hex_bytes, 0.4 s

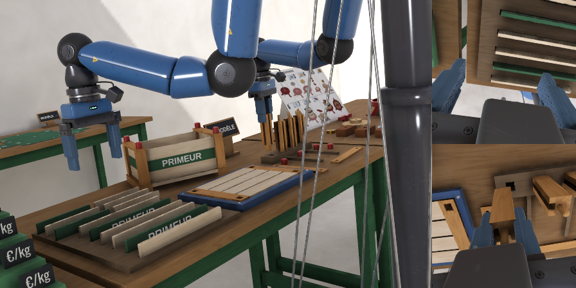R 132 242 1585, 0 100 0, 64 0 77, 27. L -280 193 1002, 0 100 0, 69 0 73, 94. Base. Camera 383, -2 19 98, 99 13 0

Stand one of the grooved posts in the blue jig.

8083867F77FD80A38DFD0800800800800800800000800800800
